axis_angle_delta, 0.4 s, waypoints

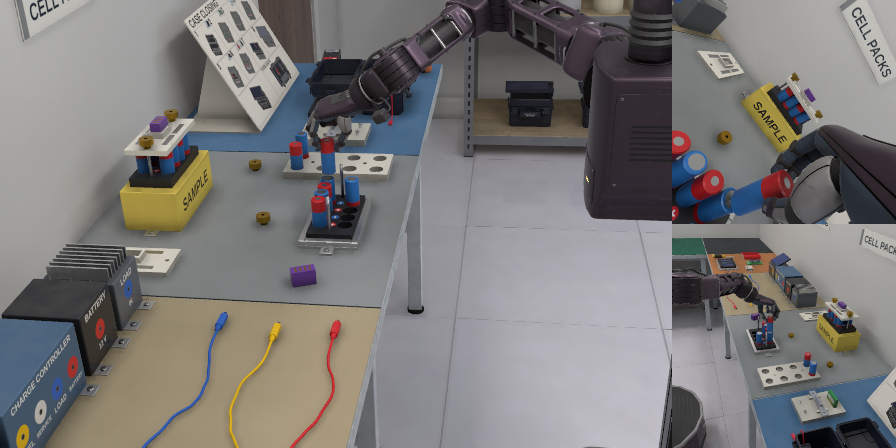R 564 -237 921, 21 -23 -95, 98 2 21, 19, tips 12 22 105, 21 54 106, 5 54 105, -8 35 48, -18 35 43. Base. Camera 241 1275 1562, 18 -87 -46, -98 -18 -5

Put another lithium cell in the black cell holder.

position: -4.1 3.7 -3.9; rotation: 0.46 0.89 0.00 1.0; gripper: 0.4; thumb: 0.2 1.9 -0.6; index: -0.2 -1.2 -0.4; middle: 0.0 -0.8 -0.3; ring: 0.0 0.0 0.0; little: 0.0 0.0 0.0
base: 0.0 0.0 0.0
